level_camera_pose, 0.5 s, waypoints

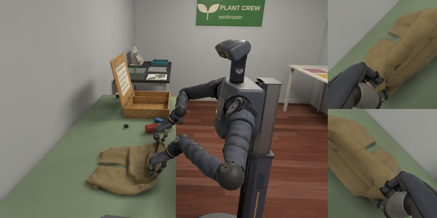R -9 706 1406, -7 100 -1, -98 -7 -17, 0, tips 19 45 122, 21 59 126, 4 52 125, -13 49 122, -28 51 110. L -21 706 1082, -7 100 1, 97 7 -24, 0, tips 18 -44 122, 20 -60 126, 4 -55 124, -13 -51 121, -28 -53 109. Base. Camera 1588, 1 33 94, 100 -2 0
R498676601493600499402493483000t500500500i500500500m500500500r500500500l500500500 L495677520493600501597507476000t500500500i500500500m500500500r500500500l500500500 B500500500

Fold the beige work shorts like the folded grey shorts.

R501679602493600499402493483000t500519491i498482493m500495497 L498679520493600501597507476001t499483492i500517494m500505497r500499500
